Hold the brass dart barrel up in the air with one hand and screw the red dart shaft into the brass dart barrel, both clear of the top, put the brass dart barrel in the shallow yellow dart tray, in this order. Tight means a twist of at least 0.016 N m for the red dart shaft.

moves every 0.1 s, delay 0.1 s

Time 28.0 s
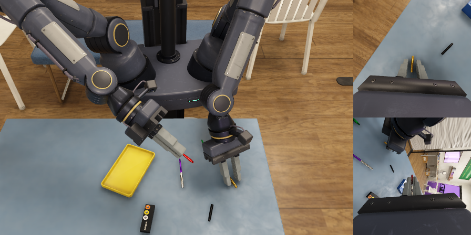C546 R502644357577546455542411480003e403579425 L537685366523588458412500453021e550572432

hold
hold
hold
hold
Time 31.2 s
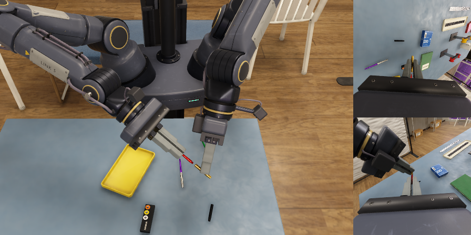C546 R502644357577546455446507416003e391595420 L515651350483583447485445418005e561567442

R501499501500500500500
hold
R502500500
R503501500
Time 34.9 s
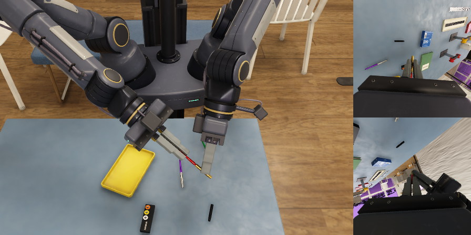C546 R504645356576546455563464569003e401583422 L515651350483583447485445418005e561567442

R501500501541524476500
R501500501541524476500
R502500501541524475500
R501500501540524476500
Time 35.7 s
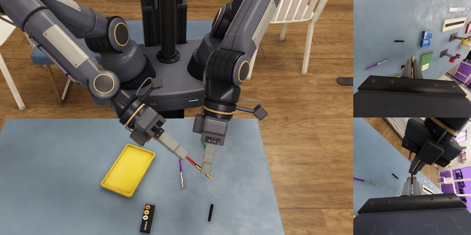C546 R504645356576546455511421439003e404579423 L515651350483583447485445418005e561567442

R501500502541524476500
R502500501540524476500
R502500501541524476500
R501500501541524476500
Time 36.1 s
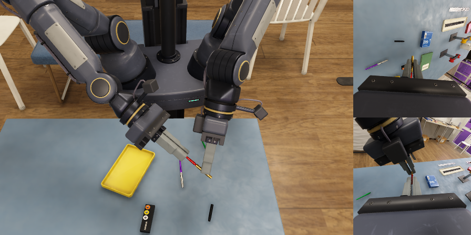C546 R504645356577546455462476411003e409575425 L515651350483583447485445418005e561567442

R501499502541525476500
R501499502541525476500
R501500502541524476500
R501500502540524476500
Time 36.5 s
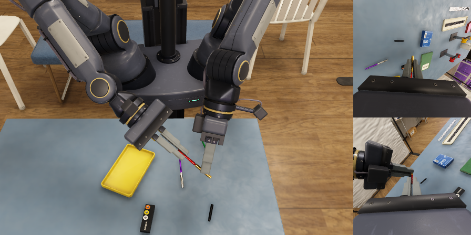C546 R504645357577546455436546439003e414571427 L515651350483583447485445418005e561567442

R501499502540524476500
R501499502542525475500
R501499502541525476500
R501499502541524476500
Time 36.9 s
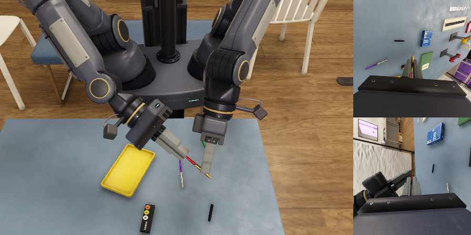C546 R504645357577546455451587505003e416570428 L515651350483583447485445418005e561567442

R500499502538522477500
R500499501524514485500
R500499502509505495500
hold
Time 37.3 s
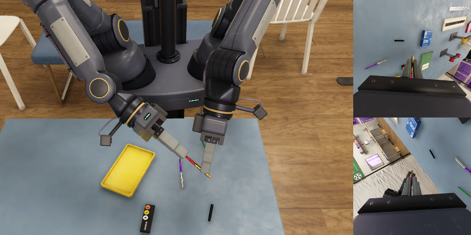C546 R504644357577546455482583552003e417569428 L515651351482583447485445418005e561567442

hold
R501500501500500500511
hold
R500499502
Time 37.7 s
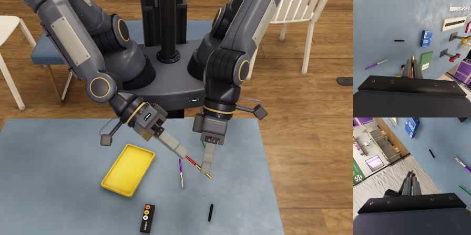C546 R504645357576546455482583553003e417569428 L515651351482583447485445418005e561567442

hold
R500500501497498502500
R500500500482489510500
R500500500467480520500
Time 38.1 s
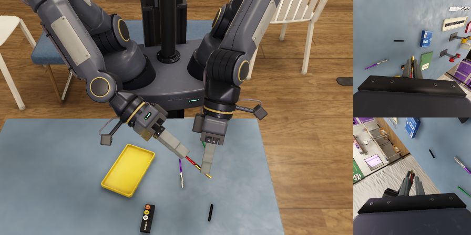C546 R504645357577546455478585548014e417569429 L515651350483583447485445418005e561567442

R500500500460476524500
R501500500458475524500
R500500500459475524500e493506496
R500499501459475525500
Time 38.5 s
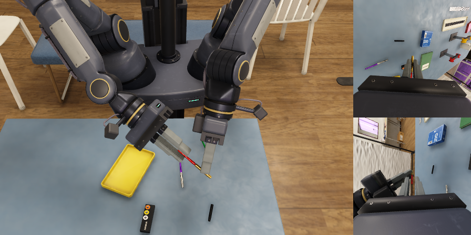C546 R504645356577546455442579482014e416570428 L515651350483583447485445418005e561567442

R501499501458475525500
R501499501459476523500
R500500501459476524500
R500500501459476524500
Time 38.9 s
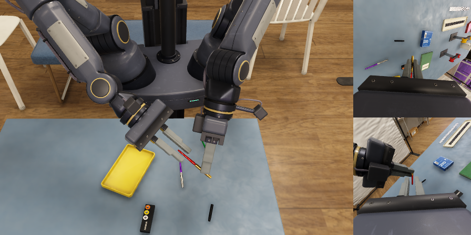C546 R504645356577546455440525424014e412573426 L515651350482583447485445418005e561567442

R501499501459475524500
R500499501460475524500
R500499501458475525500
R500499501458475525500
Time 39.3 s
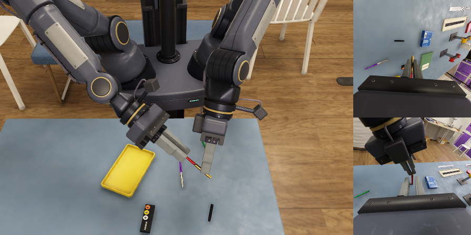C546 R504645356577546455477455414014e409575425 L515651350483583447485445418005e561567442

R500500501459475524500
R501499502459475524500
R500500501459476524500
R501499501460476524500
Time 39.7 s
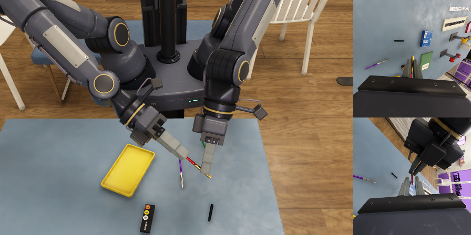C546 R504645356577546455528413459014e404580423 L515651350483583447485445418005e561567442

R500499501460476524500
R500499502459475525500
R500500501459475525500
R501499501459475524500
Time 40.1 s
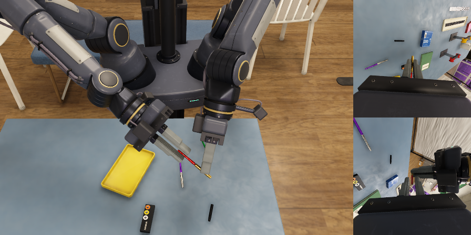C546 R504645356576546455561427529014e402582423 L515651350483583447485445418005e561567442

R500500501460476524500
R500500501460476524500
R501499501460476524500
R500499501459476524500
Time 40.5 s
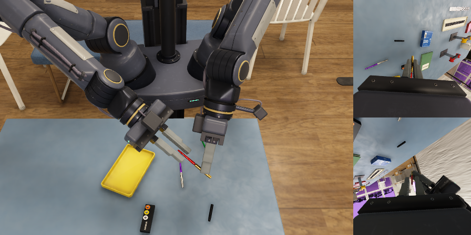C546 R504645356577546455556486581014e401583422 L515651350483583447485445418005e561567442

R500499502459475524500
R500499501459475524500
R501499501459476524500
R500500501459476524500
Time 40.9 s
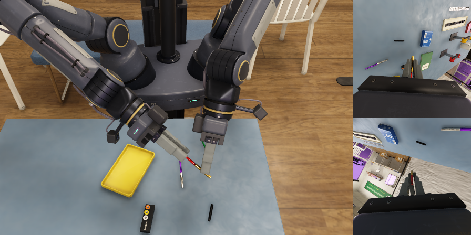C546 R504645356577546455516555582014e400585421 L515651350483583447485445418005e561567442

R500500501460476524500
R500499501459475525500
R501499501459476524500
R500499501460476524500
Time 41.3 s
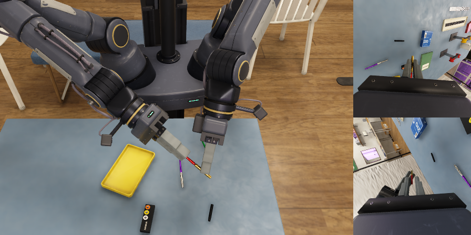C546 R504645356577546455466588532014e399586421 L515651350483583447485445418005e561567442

R500499501459475524500
R500499501459476524500
R500500501459475524500
R501499501459475524500e492513495
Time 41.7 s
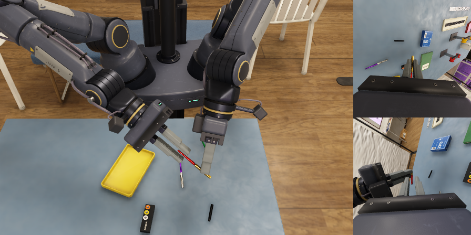C546 R504645356576546455437567461014e397589420 L515651350483583447485445418005e561567442

R500500500459476524500
R501498502462478522500
R500499501477486514500
R500499501492495505500
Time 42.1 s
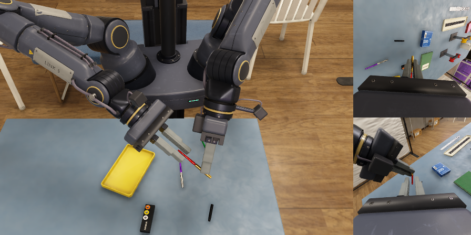C546 R504645356577546455445510417014e394594418 L515651350483583447485445418005e561567442

hold
hold
R501500501500500500486
hold
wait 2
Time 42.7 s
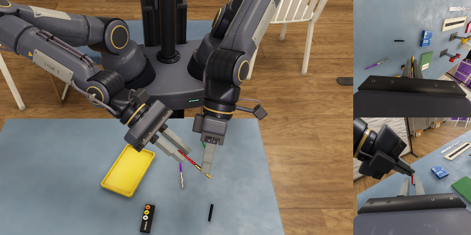C546 R504645356577546455447506416014e393595418 L515651350483583447485445418005e561567442

hold
hold
R500499501503502498500
R500499501517510489500
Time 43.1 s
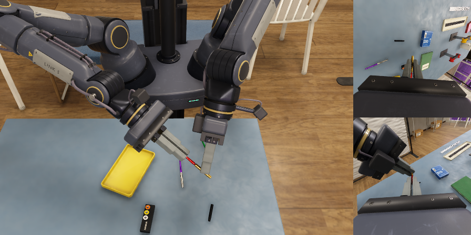C546 R504645356576546455447506416003e393595418 L515651350483583447485445418005e561567442

R501499502533520481500
R501499501540524477500
R501499502540524476500
R500500501541525476500
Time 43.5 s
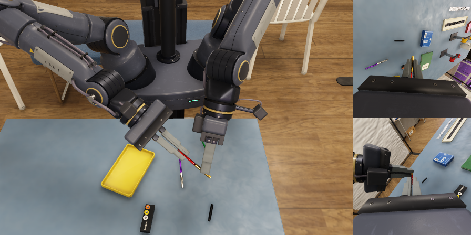C546 R504645356577546455436551443003e396590419 L515651350483583447485445418005e561567442

R500499501540524476500
R501499501540524476500
R500500501540524476500
R501499501541524476500
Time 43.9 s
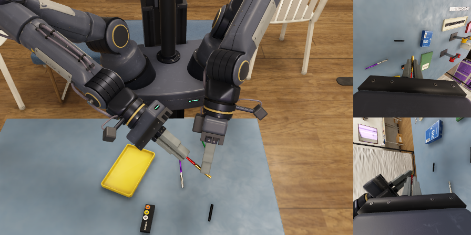C546 R504645356577545455454588511003e398587421 L515651350483583447485445418005e561567442

R500499501542525476500
R500499501540524477500
R501500502540524476500
R501500501541525476500
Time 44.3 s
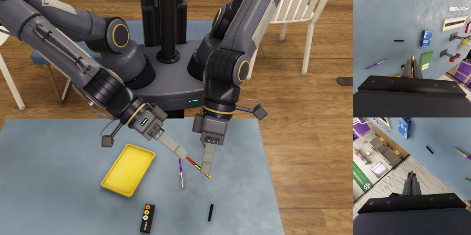C546 R504645356577546455500570572003e400585421 L515651350482583447485445418005e561567442

R501500501542525476500
R500499501541524476500
R500499501541524475500
R500499501541524476500
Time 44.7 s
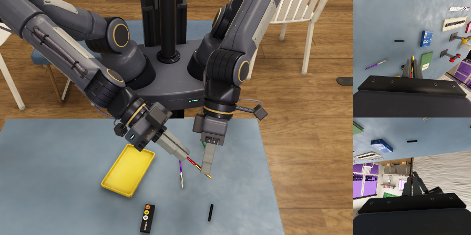C546 R504645356576546455547507588003e401584422 L515651350483583447485445418005e561567442

R501500501540524476500
R501500502540524476500
R500500502541524476500
R501499502541524476500
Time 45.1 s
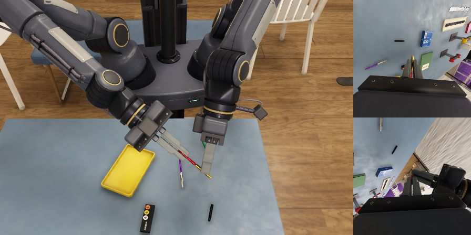C546 R504645356577546455564440548003e401583422 L515651350483583447485445418005e561567442

R501499501541524476500
R501499501540524476500
R501500501540524476500
R501500502540524476500
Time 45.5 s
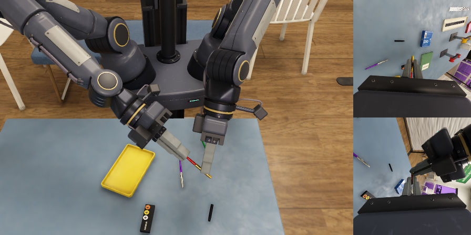C546 R505645356576546455540411478003e403581423 L515651350483583447485445418005e561567442

R501499502541524476500
R501499502540523476500
R501499501541524475500
R501500501541525476500
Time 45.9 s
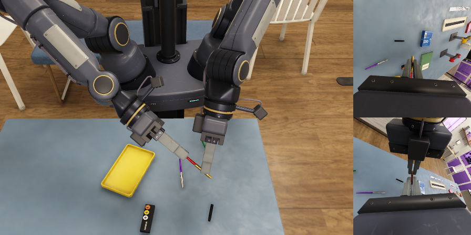C546 R505645356577546455492437422003e406578424 L515651351483583447485445418005e561567442

R501500501540524477500
R501499501540524476500 L500499501
R501499501541525475500
R501500501541525476500
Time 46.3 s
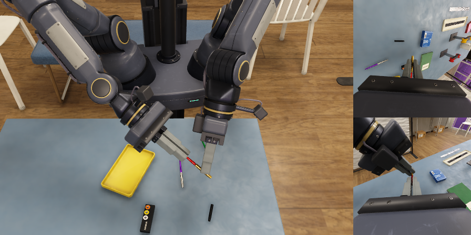C546 R505645356577546455448503415003e411574426 L515651350483583447485445418005e561567442

R500500501540524476500
R500500501540524476500
R501500501541525476500
R501499501541525476500
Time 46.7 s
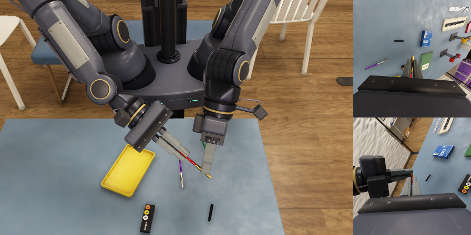C546 R505645356577546455437567460003e414572427 L515651350483583447485445418005e561567442

R501499501541524476500
R500500501541524475500
R501500501538523477500
R501500501524514486500
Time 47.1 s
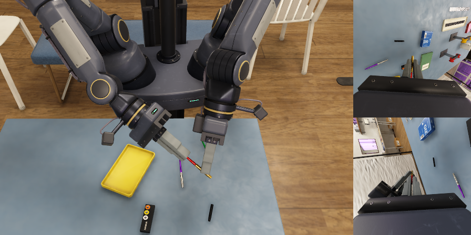C546 R505645356577546455466589531003e416570427 L515651350483583447485445418005e561567442

hold
R500499501501501500500
hold
R501500501500500500500
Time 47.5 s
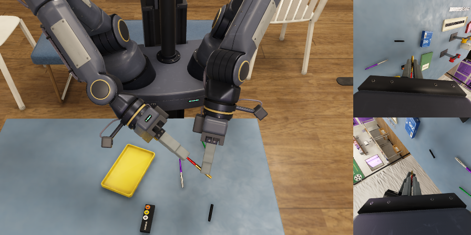C546 R505645356577546455482583553003e417570428 L515651350483583447485445418005e561567442

R501500501
R500500501500500500511
hold
hold
hold
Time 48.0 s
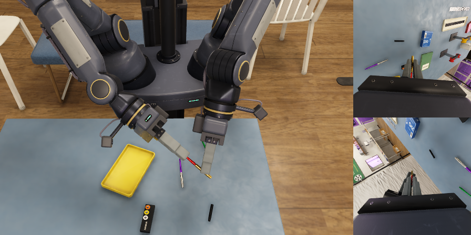C546 R505645356577546455482583553003e417570428 L515651350483583447485445418005e561567442

hold
hold
R500499501497498502500
R500499501483489510500
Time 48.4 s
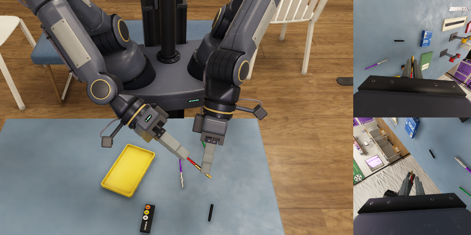C546 R505645356577546455482583553014e417570427 L515651350482583447485445418005e561567442

R500499501467480519500
R500499501460477523500
R500499501459476524500
R500499501459475525500
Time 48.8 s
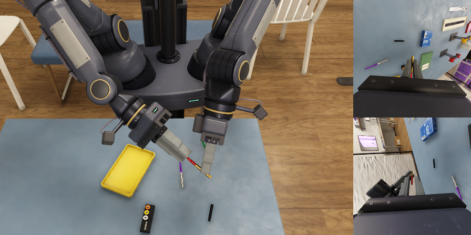C546 R505645356577546455453588508014e416571427 L515651350483583447485445418005e561567442

R501499501459475524500
R501499501459476524500
R500500501459476524500
R500500502459475524500
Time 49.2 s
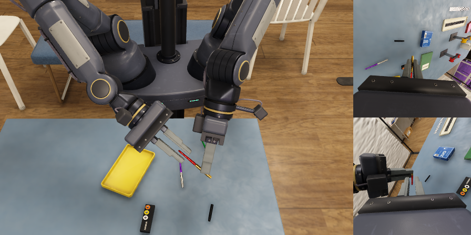C546 R505645356576546455436549441014e414572427 L515651350483583447485445418005e561567442

R500500501459475525500
R500499501458475525500
R500499501458475524500
R500500501460476524500e486512494
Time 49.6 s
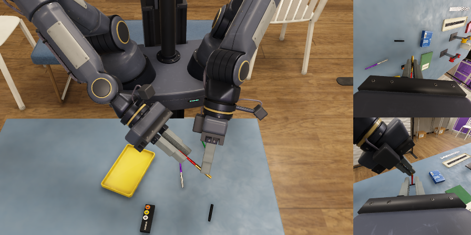C546 R505645356576546455460479411014e411574426 L515651350483583447485445418005e561567442

R501500502459475525500
R500499501459475524500
R500499501459475524500
R500499501459475524500
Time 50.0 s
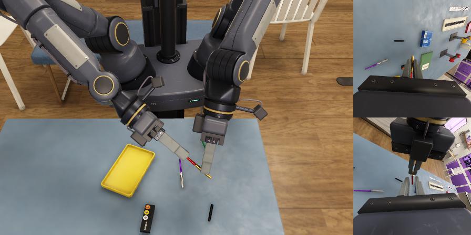C546 R505645356576546455509423436014e405579423 L515651350483583447485445418005e561567442

R501499502460476524500
R500500501459476524500
R501500501459475524500
R500500501460475524500
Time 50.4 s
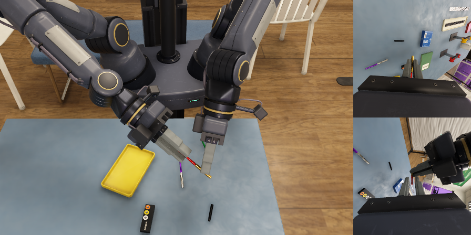C546 R505645356576546455552415502014e402582422 L515651350483583447485445418005e561567442

R500499501460476524500
R500499501459476524500
R501499502459476524500
R501499501460476524500
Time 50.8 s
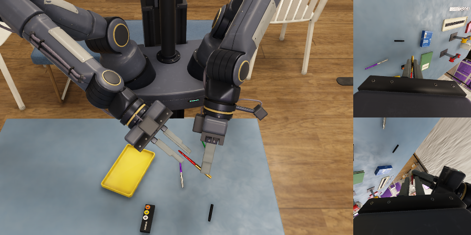C546 R505645356577546455563460567014e401583422 L515651350483583447485445418005e561567442

R500499501459475525500
R500499501459475525500
R500500501459476524500
R500500501459476524500
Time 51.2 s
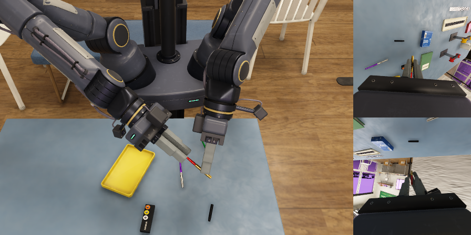C546 R505645356577546455534531589014e401584421 L515651350483583447485445418005e561567442

R500499501460476524500
R501499501459475524500
R500499501459475524500
R500499501460476524500
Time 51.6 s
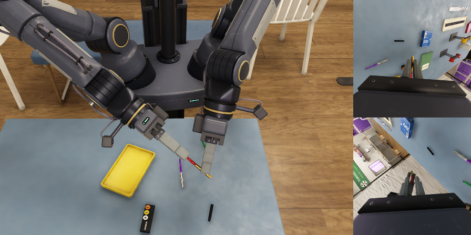C546 R505645356577546455483582555014e399586421 L515651350483583447485445418005e561567442

R500499501459476524500
R501499501459476524500
R501499501460476524500e497505497
R501499501459475524500
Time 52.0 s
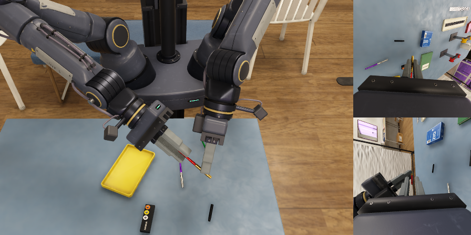C546 R505645356576546455444582488014e398588420 L515651350483583447485445418005e561567442

R499500501459475524500
R499500501459475524500e492513496
R500499501462478522500e494512496
R501499501476486514500
